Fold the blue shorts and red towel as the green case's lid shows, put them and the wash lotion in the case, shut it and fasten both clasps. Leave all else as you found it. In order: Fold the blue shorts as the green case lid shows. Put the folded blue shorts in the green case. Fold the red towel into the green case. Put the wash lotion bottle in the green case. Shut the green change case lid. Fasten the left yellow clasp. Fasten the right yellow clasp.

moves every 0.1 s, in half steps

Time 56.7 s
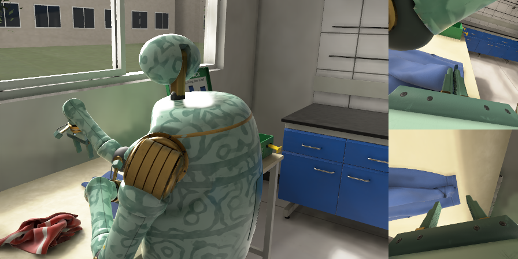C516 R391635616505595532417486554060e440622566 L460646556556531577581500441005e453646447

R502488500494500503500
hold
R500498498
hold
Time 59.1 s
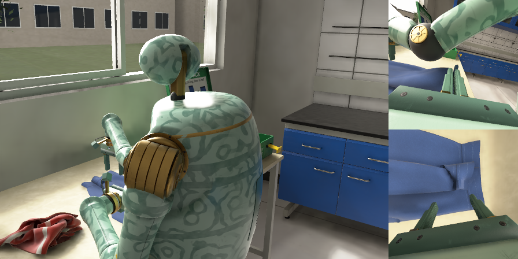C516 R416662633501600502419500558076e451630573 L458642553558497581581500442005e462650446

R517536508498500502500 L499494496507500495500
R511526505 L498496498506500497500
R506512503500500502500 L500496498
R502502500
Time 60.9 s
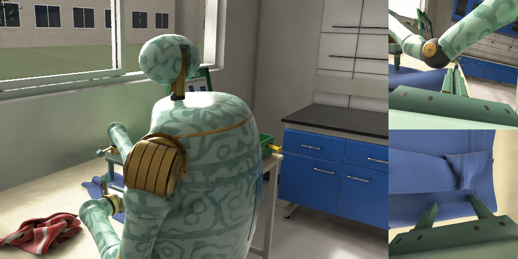C516 R421672634500600500419500558076e457634574 L458641552558491581582500442005e463650446

R502506496
R502506496
R502504496
R504504499
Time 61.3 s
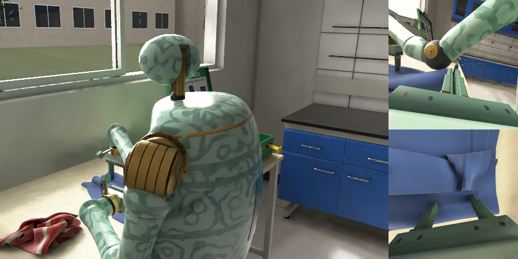C516 R421673633500600500419500558076e458635573 L458641552558491581582500442005e463650446

R504506499500500500497
R502506498500500498508
R500498500500500500500
hold
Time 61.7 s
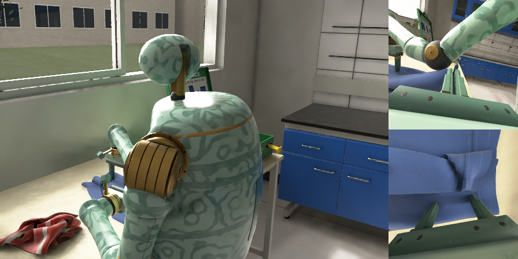C516 R421674633499600500419499558074e458636573 L458641552558491581582500442005e463650446

hold
hold
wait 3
Re479490487
Re462482477
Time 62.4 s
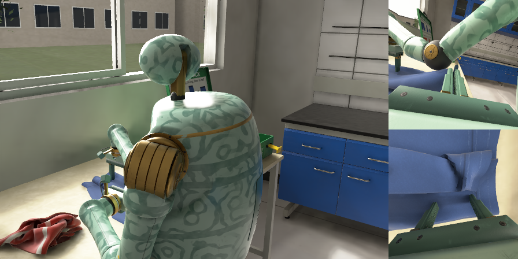C516 R421674634499600500419499558074e456635572 L458641552558491581582500442005e463650446

R500500498500502498500e457476475
Re459474477
Re458472479
Re460470479
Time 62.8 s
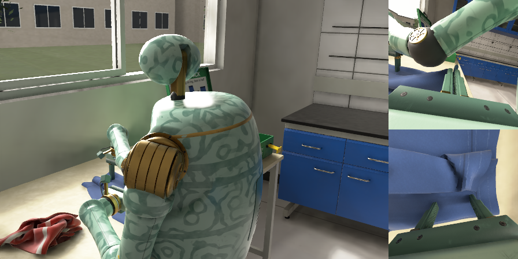C516 R421674633500600500419500559074e448629567 L458641552558491581582500442005e463650446

R500500496e470474484
R499498494e483486488
R496498487
R492498483
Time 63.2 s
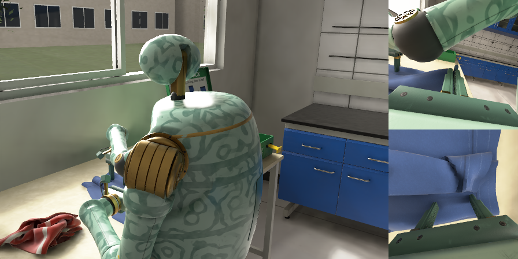C516 R421673632500600500419500559074e443626564 L458641552558491581582500442005e463650446

R490498481498500498500
R488500480
R486500482
R486498482
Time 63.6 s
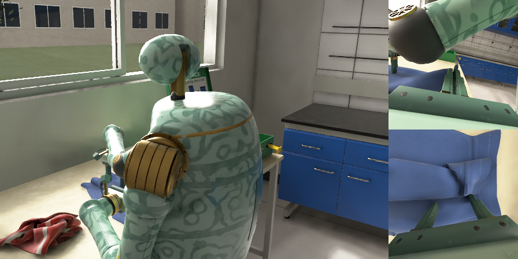C516 R418673628501600500419501559074e442626561 L458641552558491581582500442005e463650446

R486498480
R486500480
R486500482
R486500482
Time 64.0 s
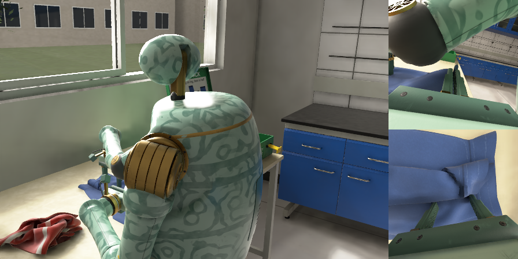C516 R415673624501600500419501559074e441625558 L458641552558491581582500442004e463650446

R486500482
R486498482
R486498482
R486500482
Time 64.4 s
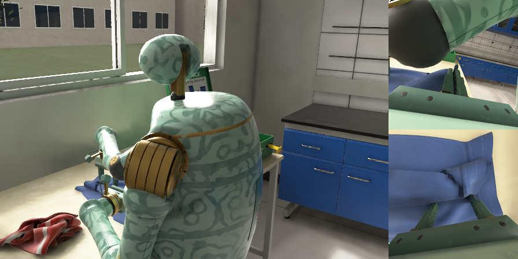C516 R412673621501600500419501559074e440625555 L458641552558491581582500442004e463650446

R486500482
R486500482
R486500480
R486500480e492494483
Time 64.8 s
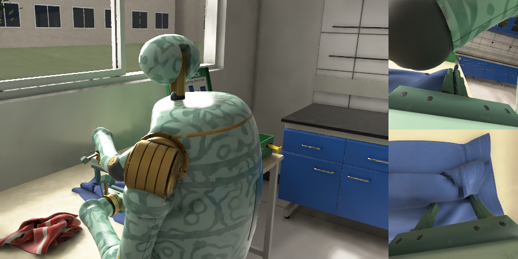C516 R409673617501600500419501559074e440625552 L458641552558491581582500442004e463650446

R486500482e494494483
R486500482
R488500482
R492500487
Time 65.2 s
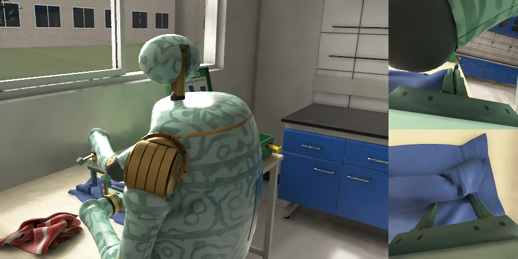C516 R406673613501600500419501559074e439624549 L458641552558491581582500442004e463650446

R495500491
hold
hold
hold
R503500504
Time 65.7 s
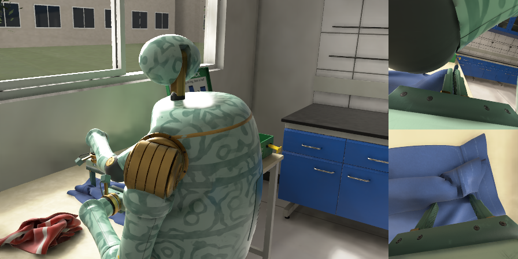C516 R405673612501600500419501559074e439624548 L458641552558491581582500442004e463650446

R507500509
R512498514
R516498518
R516500520
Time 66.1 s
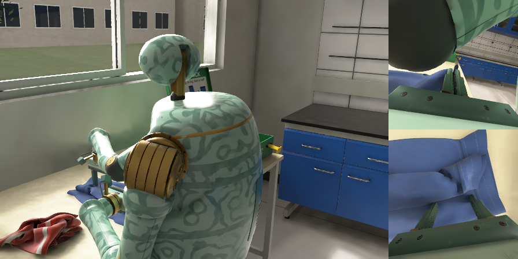C516 R407673615501600499419501559074e439624550 L458641552558491581582500442004e463650446

R516500520
R516500520
R517500522502500502500
R518500520
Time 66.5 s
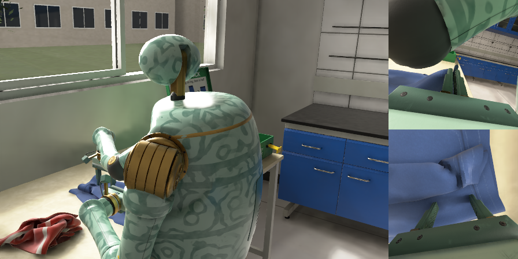C516 R410673618501600499419501559074e440625553 L458641552558491581582500442004e463650446

R516498520500500500500
R516498520
R516498520
R516500520
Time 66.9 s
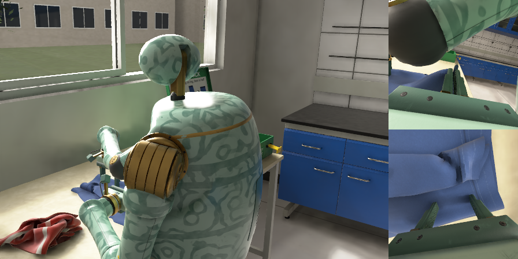C516 R414673623500600500419500558074e440625557 L458641552558491581582500442004e463650446

R516500520
R516500520
R516500520
R516498520
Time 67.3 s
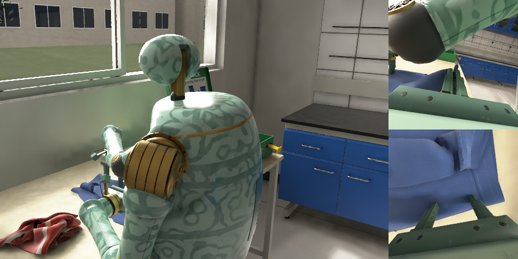C516 R417673628500600500419500558074e441625560 L458641552558491581582500442004e463650446

R516498520
R516498520
R516500520
R512500516
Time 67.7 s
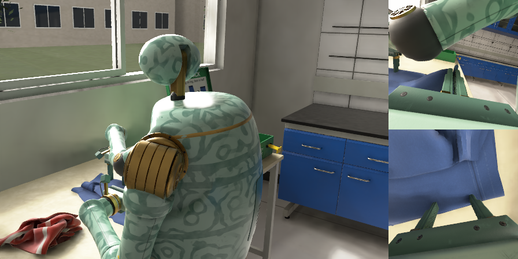C516 R420673632500600499419501558074e442625564 L458641552558491581582500442004e463650446

R509500511
R505498507
R502500502502498502500
hold
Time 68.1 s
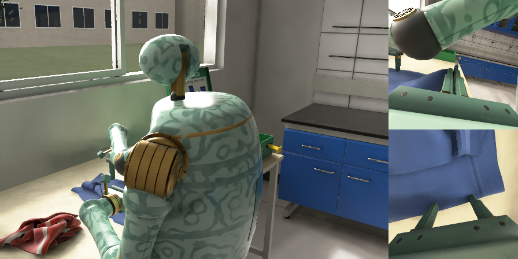C516 R421673634500600500419500558074e443625565 L458641552558491581582500442004e463650446

R500500498500500500500
hold
hold
R502494500498500502500
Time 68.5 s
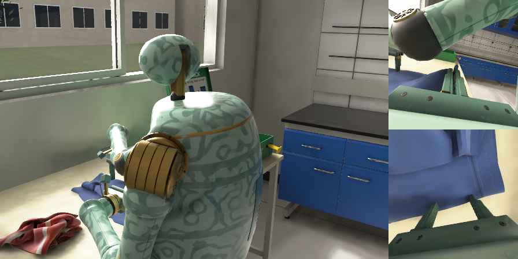C516 R421673634500600500419500558074e443625565 L458641552558491581582500442004e463650446

R502488498493500505500
R502484498487500510500
R502482498480500514500
R502488498476500515500
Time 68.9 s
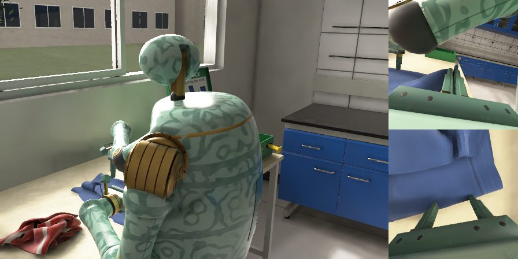C516 R422671633493599491419500558074e441622568 L458641552558491581582500442004e463650446

R500494498474500517500
R500496498474500519500
R500496496475500519500
R500496496480500516500
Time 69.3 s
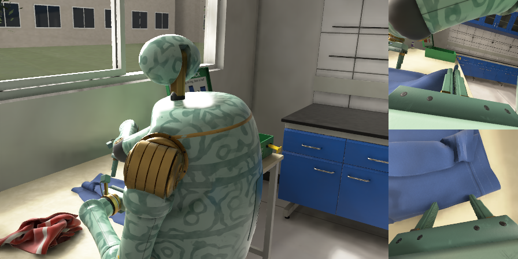C516 R422670633480594472419500558074e440615576 L458641552558491581582500442004e463650446

R500496498485500510500
R502498500491500505500
hold
hold
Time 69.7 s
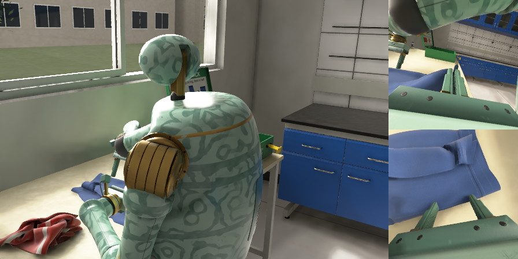C516 R422670633476591465419500558074e441613580 L458641552558491581582500442004e463650446

R500498498
hold
R499498496502500500500
R495500491504500499500
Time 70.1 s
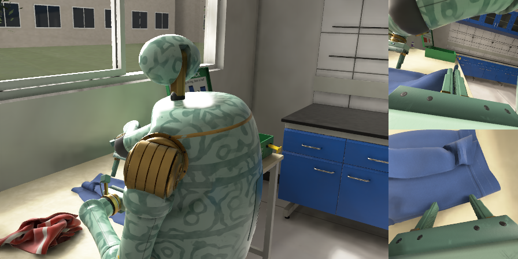C516 R421669632476591466419500558074e440613579 L458641552558491581582500442004e463650446

R490500485504500497500
R486500480505500495500
R486500480507502495500
R487502478506502497500
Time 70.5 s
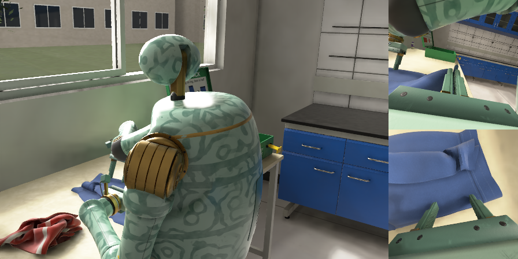C516 R419670629478593469419500558074e438615574 L458641552558491581582500442004e463650446

R487502478506500497500
R487502478507500495500
R486504480507500495500
R486504480504500497500
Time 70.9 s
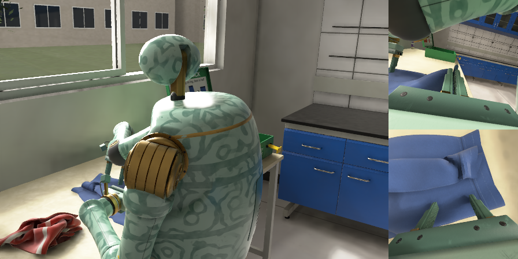C516 R416670624481595475419500559074e437617567 L458641552558491581581500442004e463650446

R489504478504500497500
R489504478504500497500
R487504478
R486502480502500498500
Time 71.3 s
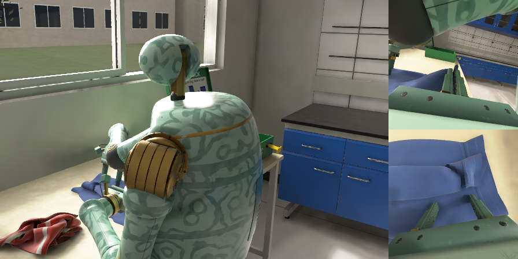C516 R413671620483596477419500559074e436618562 L458641552558491581581500442004e463650446

R484500480
R485498478
R485498478
R485498478
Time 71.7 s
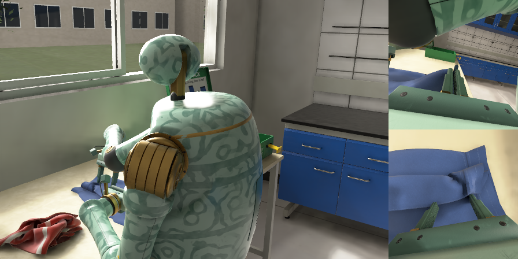C516 R410671616484596478419500559074e436618557 L458641552558491581582500442004e463650446

R485498478498498502500
R483498476493498505500
R483496476491500507500
R483496476489500507500
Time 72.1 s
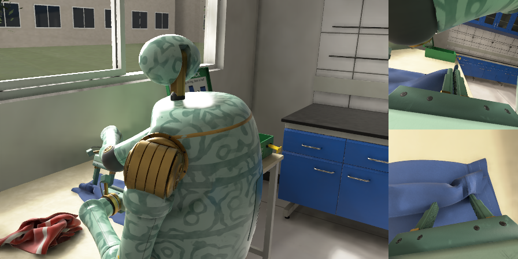C516 R406671611481595474419500558074e434617555 L458641552558491581582500442004e463650446

R483496478489500509500
R483496478489500509500
R486496482491500507500
R490496487494500503500
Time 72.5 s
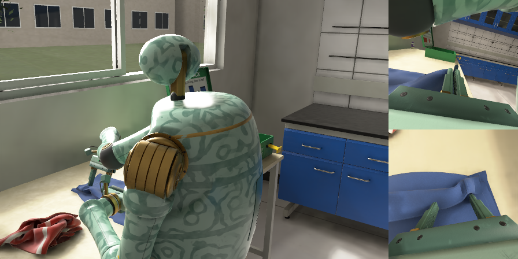C516 R402670606476591467419500558074e433615554 L458641552558491581582500442004e463650446

hold
hold
hold
R497500494500500502500
